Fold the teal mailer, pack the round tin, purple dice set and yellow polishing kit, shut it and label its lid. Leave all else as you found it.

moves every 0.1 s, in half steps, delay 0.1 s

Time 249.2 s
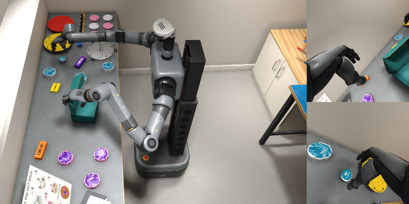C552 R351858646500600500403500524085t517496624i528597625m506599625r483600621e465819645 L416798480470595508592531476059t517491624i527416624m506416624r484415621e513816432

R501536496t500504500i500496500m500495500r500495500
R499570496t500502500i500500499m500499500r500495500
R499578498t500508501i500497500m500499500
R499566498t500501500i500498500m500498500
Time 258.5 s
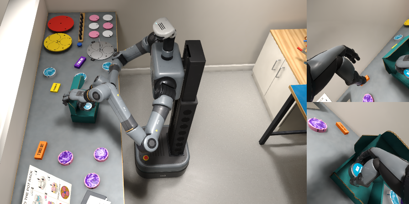C552 R418858518500600500402500479049t517511624i526576625m506577625r485570621e464838607 L416798480470595508592531476059t517491624i527416624m506416624r484415621e513816432

R468544503 L500500500
R479546501
R490550500
R498552500
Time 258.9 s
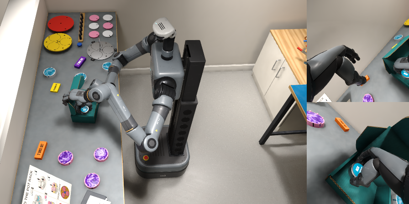C552 R412868518500600500402500478049t517511624i526576625m506577625r485570621e465839608 L416798480470595508592531476059t517491624i527416624m506416624r484415621e513817432

R500548500
R500540500
R500534500
R502526500e503502505
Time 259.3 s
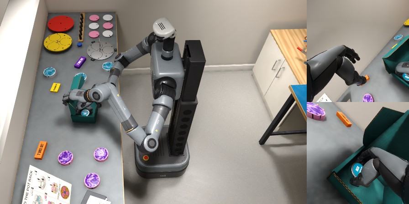C552 R412878518500600500402500478049t517511624i526576625m506577625r485570621e467842608 L416798480470595508592531476059t517491624i527416624m506416624r484415621e513816432

R502514500
R500502502
hold
hold
hold
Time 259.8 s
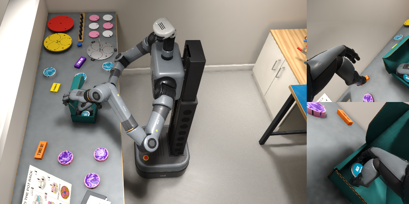C552 R412880519500600500402500478049t517511624i526576625m506577625r485570621e468843609 L416798480470595508592531476059t517491624i527416624m506416624r484415621e513816432

hold
hold
R502498500
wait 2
R500500502
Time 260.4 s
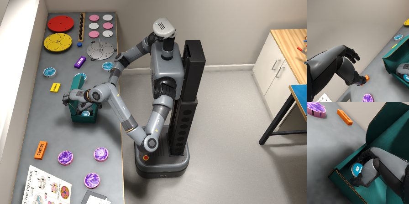C552 R412880519500600500402500478049t517511624i526576625m506577625r485570621e468843609 L416798480470595508592531476059t517491624i527416624m506416624r484415621e513816432

hold
Rt501506500i500496500m500498500
R501496502t500499500i500499500m500499500
R503494503i500501500m500501500r500501500
R503494505t500499500i500502500m500502500r500502500
